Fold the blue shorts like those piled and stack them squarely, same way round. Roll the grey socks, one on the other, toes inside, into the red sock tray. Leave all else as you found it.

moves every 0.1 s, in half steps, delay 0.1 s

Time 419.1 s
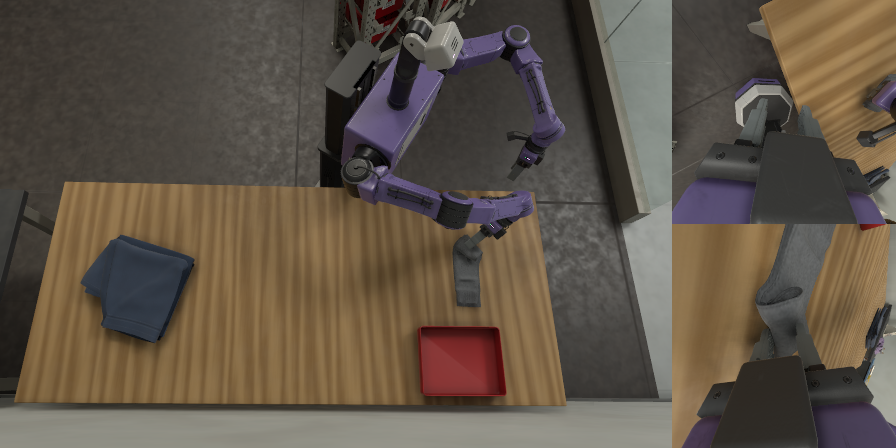C571 R629864357444571457444429457025e591783358 L671852420482594471450466421045e661797517

R497508497500500500493
R497506497
R499506498
hold
hold
hold
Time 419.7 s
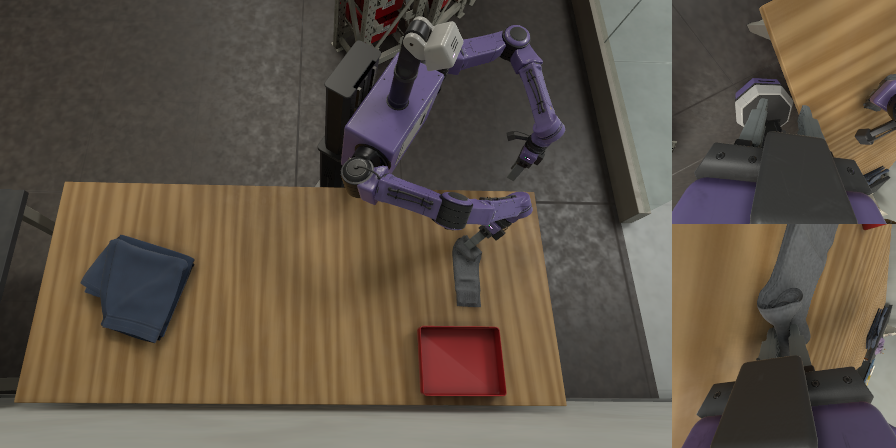C571 R629865356444570457444429457018e591783358 L671851420482594471450466421045e661797517

R498504500500500500493
R498502500
hold
R500500500500500498493
R500502500500500498493e498506491
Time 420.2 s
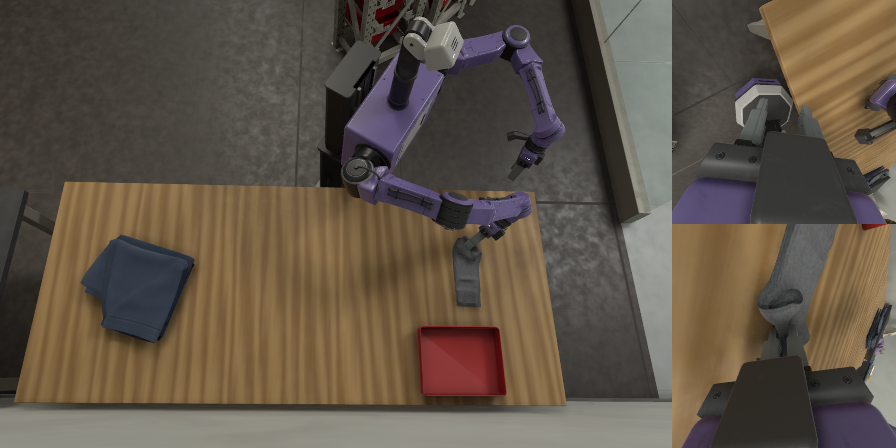C571 R629865356444570457444429458010e591783358 L671851420482594471450466421045e661797517

hold
R500504500502500500500
R500502500
hold
hold
hold
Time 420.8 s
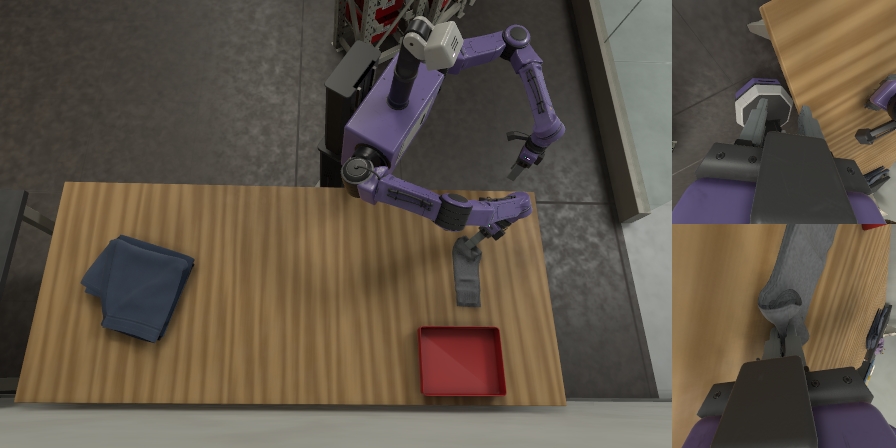C571 R629865356444570457444429457010e591784357 L671851420482594471450466421045e661797517

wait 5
R500500506503500497500
R500500510506500493500
R500498516508498492500
R500496518509498490500
R501496523509498488500
R501496523511498488500
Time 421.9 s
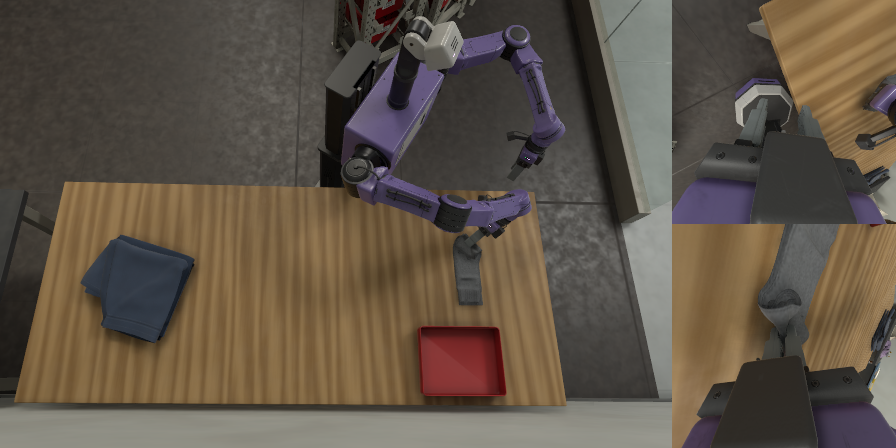C571 R629864359448575459441434454010e589781355 L671851420482594471450466421045e661797517

R501494523512498486500
R500492525512498486500
R500492525512498484500
R500492525515496483500
R502490525517494480500e470492462
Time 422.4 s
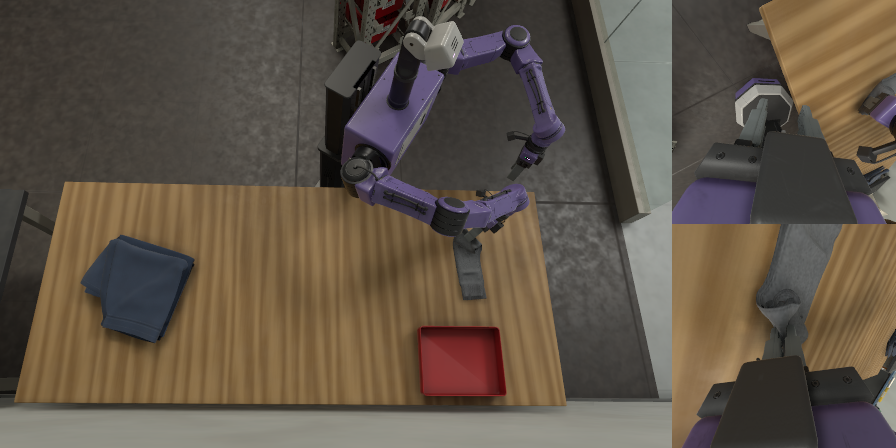C571 R629863364457583465436444448009e586778351 L671851420482594471450466421045e661797517

R500490527520494478500
R500490527520494478495
R500488527520494478500
R500488525520492478500
R499486522522492477500
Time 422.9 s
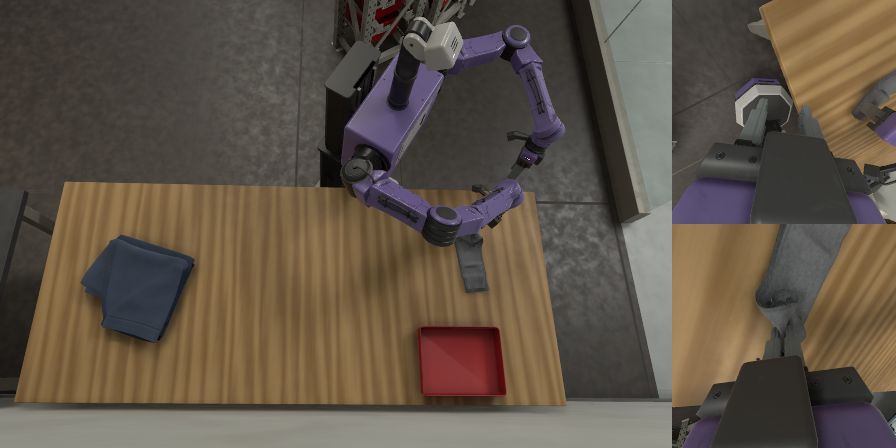C571 R629861369471592475431462438008e579776343 L671851420482594471450466421045e661797517

R498486516524490477500e451506449
R498486510525490475500e446512445
R497486503527486476500e442518444
R496486499527484476500e435520445
R496486493528482478500e433526446
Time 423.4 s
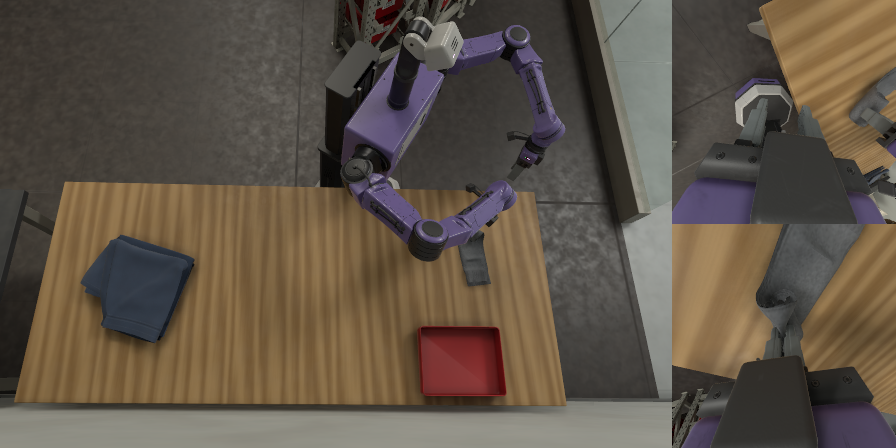C571 R628858371489599490432485428008e568778332 L671851420482594471450466421045e661797517

R495486488528482478500e427530447
R496484484529482476500
R496484483529482476500
R497486481529480476500
R497490479530480479500
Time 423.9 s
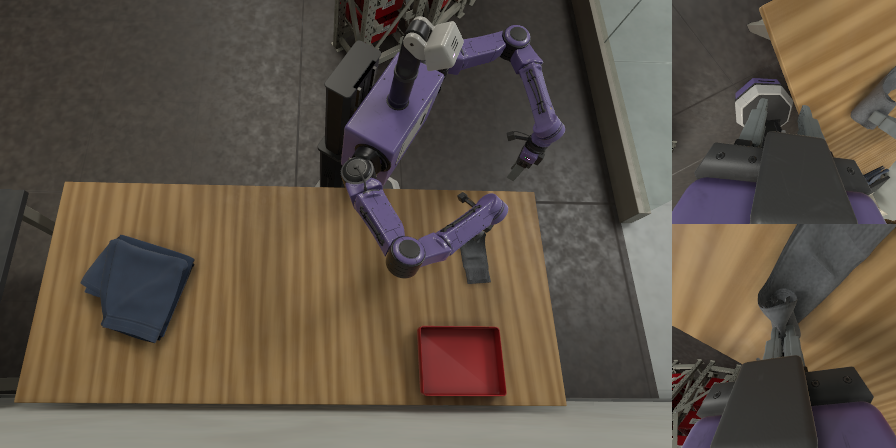C571 R627855368506599509442511419008e553784322 L671851420482594471450466421045e661797517

R499494481530480479500
R497496479532480481500
R497498479531478483500
R496500476532478485500e450544485
R496502476532478487500
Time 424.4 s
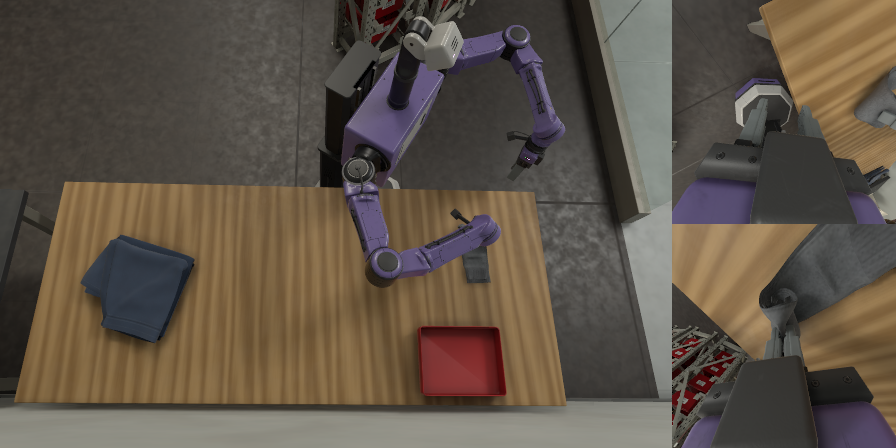C571 R627854364515594532458535417008e540792318 L671851420482594471450466421045e661797518

R496504474530478487500
R497504472530478487500
R497504472530478487500
R499504473530480489500
R499504473528480488500
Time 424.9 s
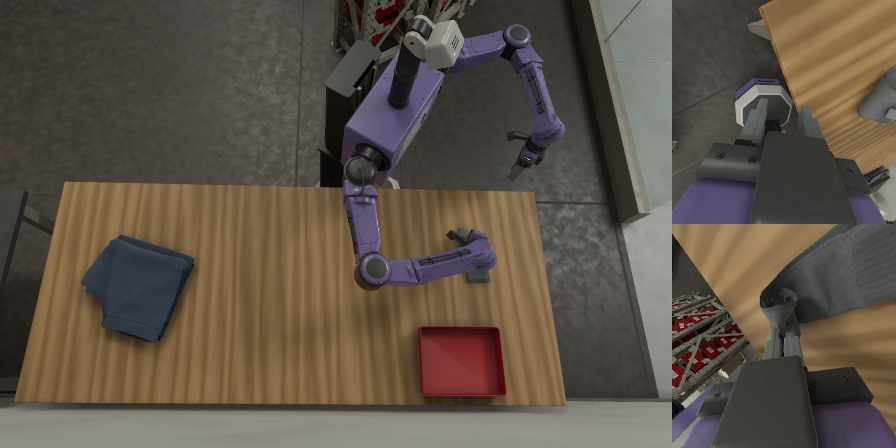C571 R626855359516583553474556421008e535798317 L671852420482594471450466421045e661796517

R499506473527482490500
R498506475525482492500
R498508477524484496500
R499510477524484496500
R499512477521486497500
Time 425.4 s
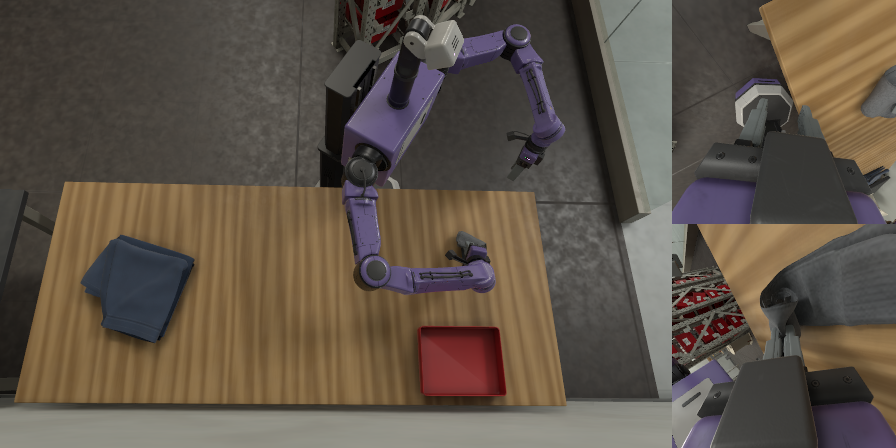C571 R626856353512571569487570430007e536802317 L671851420482594471450466421045e661796517

R501514478521486497500
R501514478519486497500
R501514480517488496500
R500512482515488498500
R500512484515490498500e521526507
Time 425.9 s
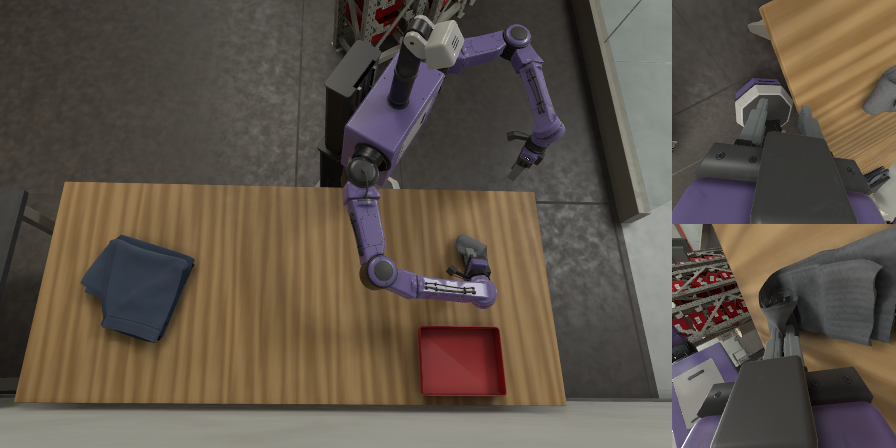C571 R626859349507561579494579439007e541806318 L671852420482594471450466421045e661796517

Re517518504
hold
hold
hold
hold
R502500500500496500500
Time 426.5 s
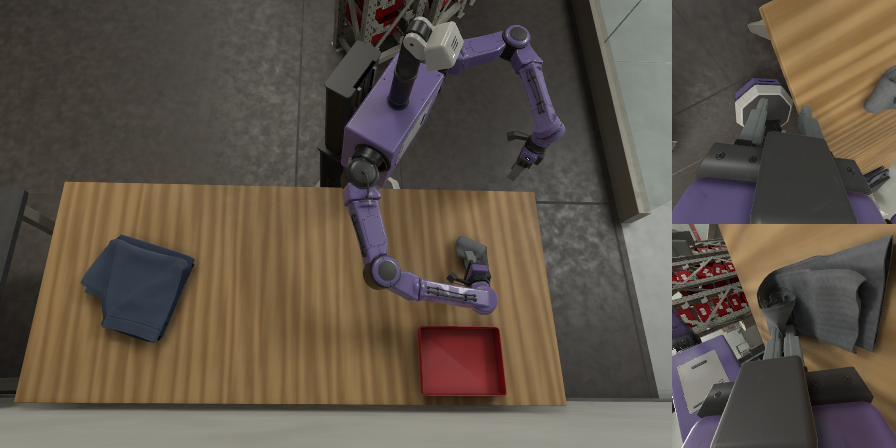C571 R626860348505557582497582443007e543808319 L671851420482594471450466421045e661797517

R506498501500494500500
R511498505500490500500
R513498505500488500500
R515500508500486500500
R515500506500484500500
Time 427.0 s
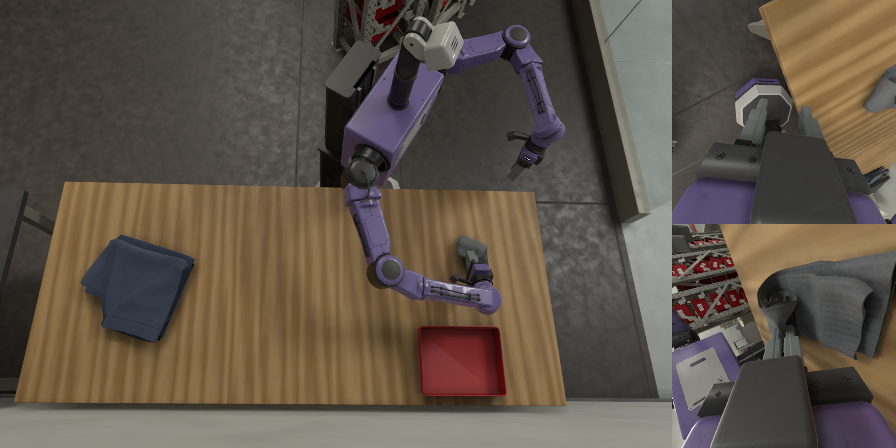C571 R628860348500557582500582443007e548808320 L671851420482594471450466421045e661797517

R513502505500484500500
R514502503500484500500
R512504503500486498500
R512506503500486498500
R510508502500488498500
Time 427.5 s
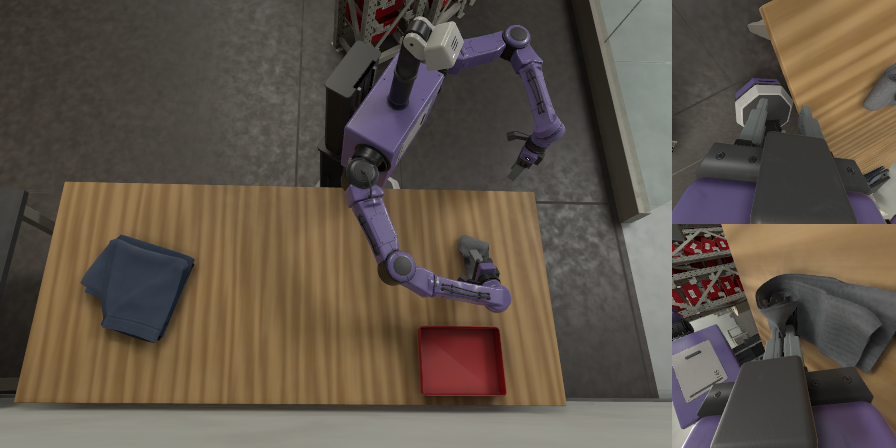C571 R630860349491557581506582443007e556809323 L671852420482594471450466421045e661797517

R508508500500488500500
hold
hold
R500502500
hold
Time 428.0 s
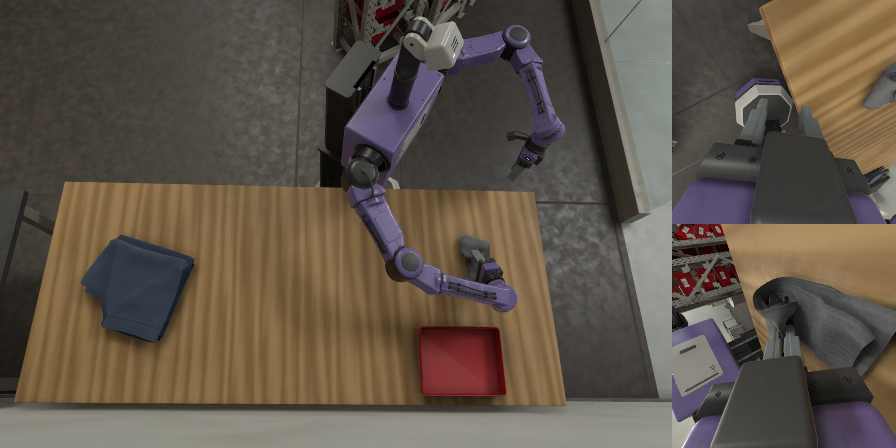C571 R632861349487557581509582443007e560809325 L671851420482594471450466421045e661797517

hold
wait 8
R501502496
R501504494500500500510
R501502496
R500498500
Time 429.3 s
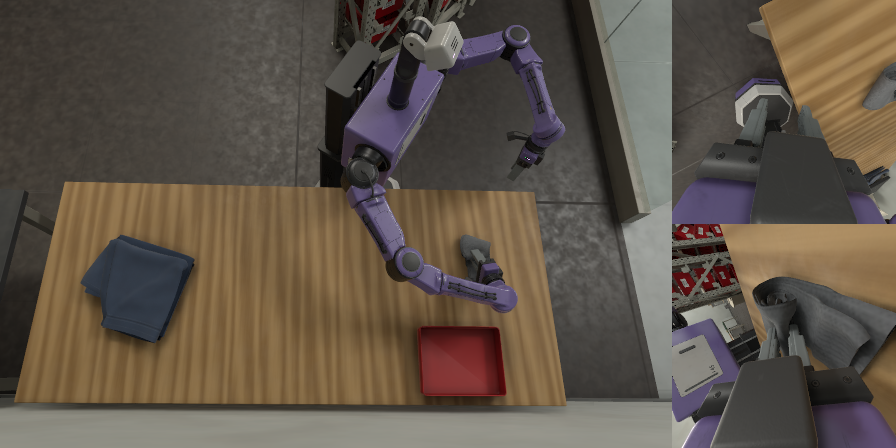C571 R632862348487557581509582443017e561810326 L671852420482594471450466421045e661797517

R499492504
R498488508500500500509
hold
R500492502
R503490486
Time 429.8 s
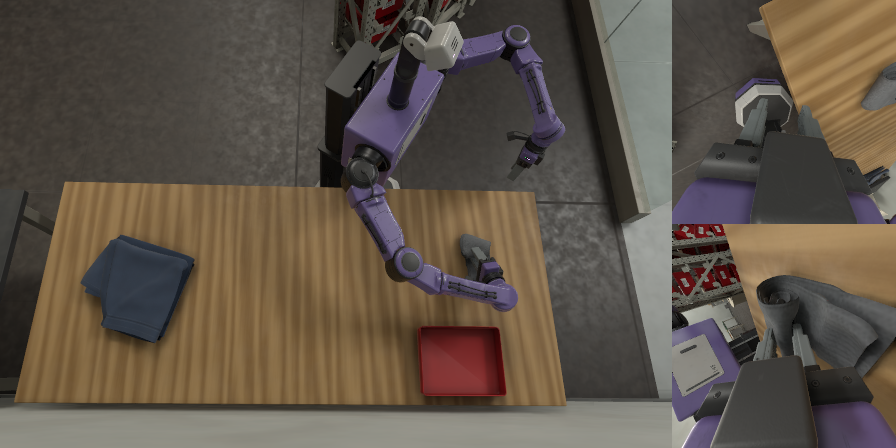C571 R631860349486557581509582443026e560809325 L671851420482594471450466421045e661797517

R505484472
R507478465
R507476465498500500504
R505472472490502498500
R503470478484504498503
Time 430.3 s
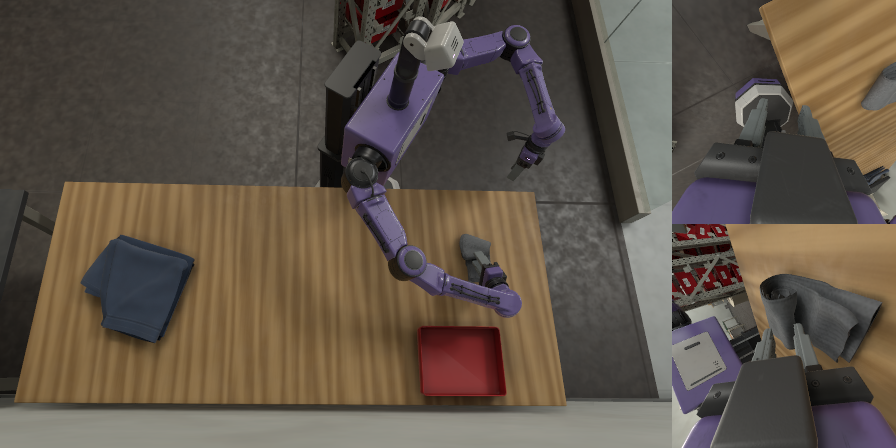C571 R633856343487558580509581442030e562807326 L671852420482594471450466421045e661797517

R500468482476506496500e478474482
R500468484474506498500
R501466486472506497500
R503468488470506497505
R502474490468508496500
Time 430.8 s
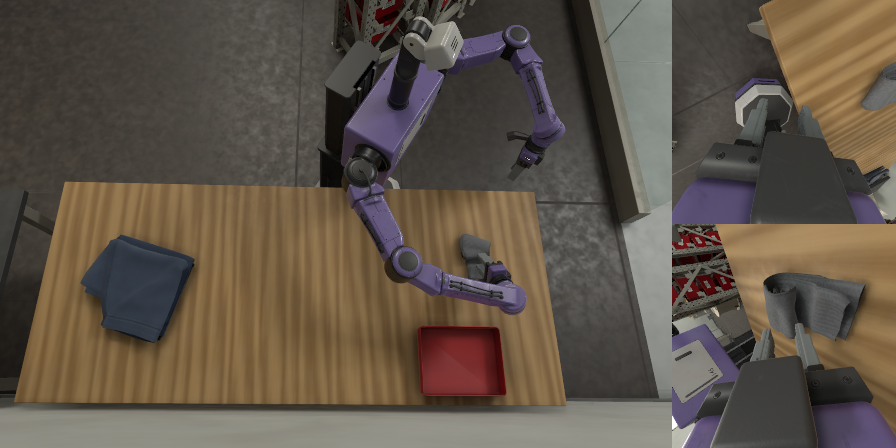C571 R633850340491572569508569428037e557800323 L671852420482594471450466421045e661797517

R502478492468508496500
R500484498468508496500
R501486504467508498504
R501490513466508498500
R501490519465508500500
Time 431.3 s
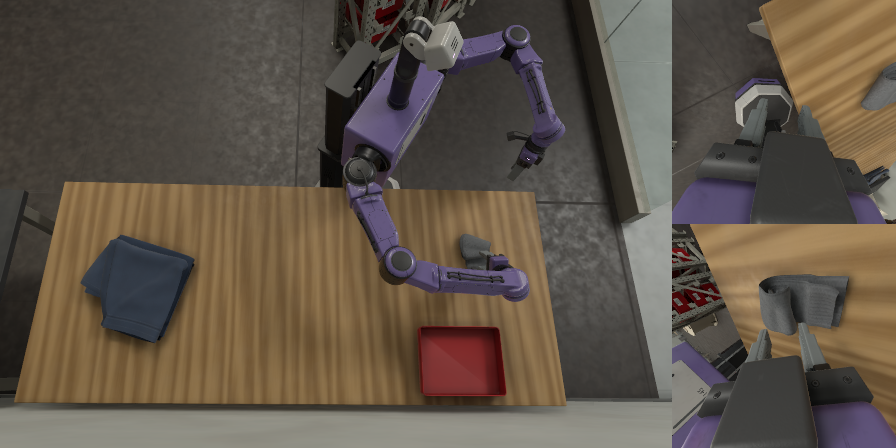C571 R633846340496586551505551414041e552794321 L671852420482594471450466421045e661797517

R502492525463508499500e492482498
R502492532463508499504e492478500
R502494533464508497500e500478502
R501494535466508498500e501470504
R502496533465508500500e509474506
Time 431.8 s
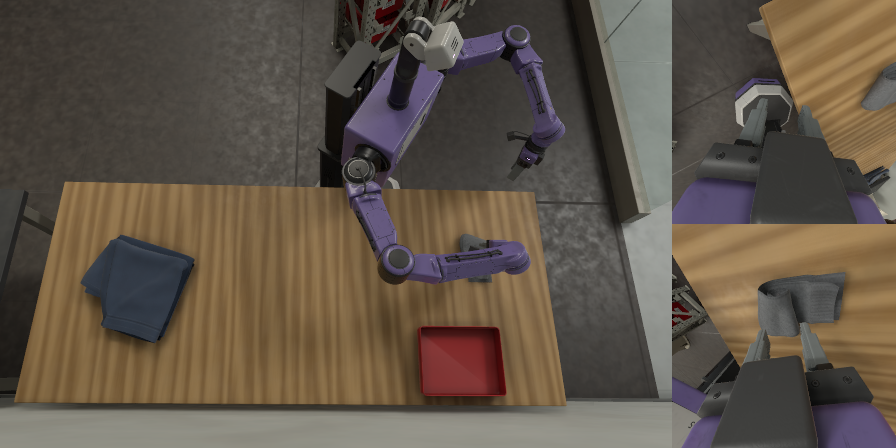C571 R634845346500596527500527404045e551789321 L671852420482594471450466421045e661797517

R502496533465508500504
R503498530465508500500
R501500527465508501500
R502502525467510502500
R500502525466510504504
